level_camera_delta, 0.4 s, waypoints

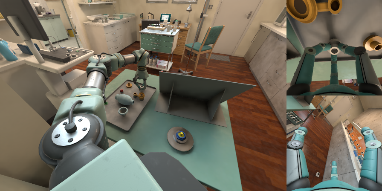R 529 312 -292, 41 7 91, 86 -37 -36, 142, tips 0 -82 147, 71 41 147, -71 41 147. L -11 509 660, 0 100 0, -100 0 1, 22, tips 0 20 146, 16 -9 146, -16 -10 147. Base. Head 50 42. Camera 547, 0 67 74, 100 0 0

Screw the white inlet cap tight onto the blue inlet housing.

R500500500500500500500 L512332477519502495485t500485493i481512489m520512488 E500500
